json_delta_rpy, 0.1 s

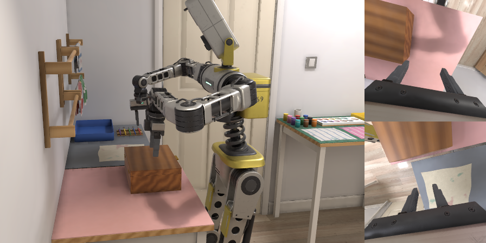R 332 -403 197, -5 0 -100, 100 0 -5, 37. L 351 99 227, 7 -6 -100, 1 100 -6, 80. Base. Camera 572 1535 716, -22 -94 -25, -98 22 2

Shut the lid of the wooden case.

{"left": {"position": {"x": 4.1, "y": 11.2, "z": 1.2}}}
